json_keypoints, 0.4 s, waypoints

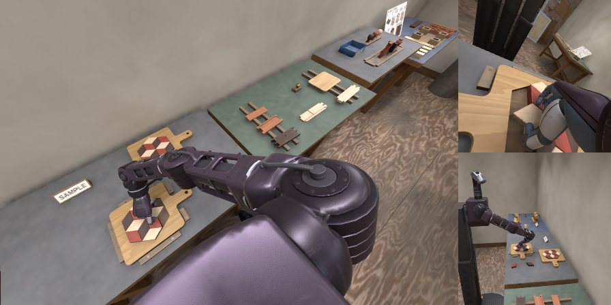R 407 83 28, -3 -5 -100, -84 54 0, 24, tips 13 14 91, 14 63 92, 5 37 53, -8 35 47, -18 35 43. Base. Head -40 57. Camera 105 -46 704, 41 -35 -84, -64 -77 0
{"arm": {"points": [410.4, 89.2, 148.2, 425.1, 71.6, 28.3, 388.1, 95.3, 28.4], "thumb": [13.4, 13.5, 91.0], "index": [13.6, 62.8, 91.8], "middle": [5.4, 37.3, 52.8], "ring": [-8.1, 35.3, 47.1], "little": [-18.3, 35.5, 42.7]}, "base": [0.0, 0.0, 0.000], "head": [-0.698, 1.002]}

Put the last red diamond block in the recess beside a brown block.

{"arm": {"points": [405.3, 75.2, 168.7, 424.1, 54.0, 48.9, 378.6, 84.9, 48.9], "thumb": [12.4, 6.5, 93.0], "index": [12.7, 72.3, 93.6], "middle": [5.4, 35.6, 60.9], "ring": [-8.1, 34.3, 52.3], "little": [-17.4, 32.9, 47.9]}, "head": [-0.697, 1.001]}
